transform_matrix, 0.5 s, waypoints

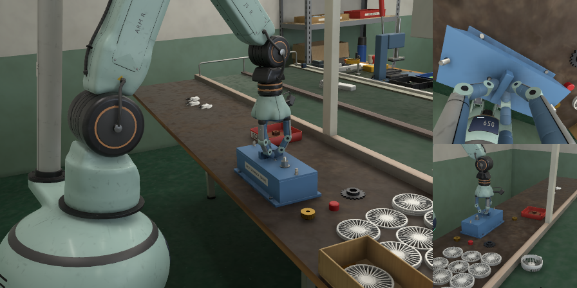R 369 -20 82, -1 -2 -100, -28 -96 2, 5, tips 0 -19 145, 5 4 146, -4 4 145. Camera -306 -776 466, 53 78 -33, 82 -58 -7
matrix: 0.960 -0.281 -0.009 0.369 -0.281 -0.959 -0.023 -0.020 -0.002 0.025 -1.000 0.082; gripper: 0.005; thumb: 0.000 -0.019 0.145; index: 0.005 0.004 0.146; middle: -0.004 0.004 0.145

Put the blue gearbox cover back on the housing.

matrix: 0.965 -0.263 -0.008 0.368 -0.263 -0.964 -0.023 -0.020 -0.002 0.024 -1.000 0.082; gripper: 0.000; thumb: 0.000 -0.019 0.144; index: 0.004 0.004 0.145; middle: -0.003 0.004 0.144
